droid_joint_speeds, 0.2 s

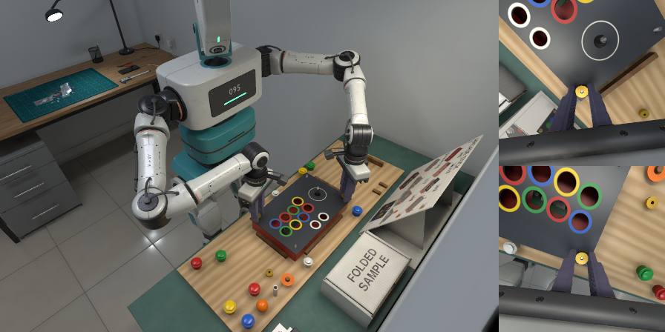R joints 68 39 -77 121 -106 98 67, 364 -134 885, 0 0 -100, 20 -98 0, 22. L joints 96 25 -110 80 -81 74 -70, 530 136 887, 0 0 -100, -84 54 0, 22. Torso joints 377. Base. Camera 813 -588 1681, -54 51 -67, 72 70 -4

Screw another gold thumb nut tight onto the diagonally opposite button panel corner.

[-0.01, 0.03, 0.02, -0.01, 0.03, -0.02, -0.04, 0.71, 0.00, -0.01, 0.00, 0.00, 0.00, 0.01, 0.00, 0.75, 0.000, 0.000, 0.000, 0.00]
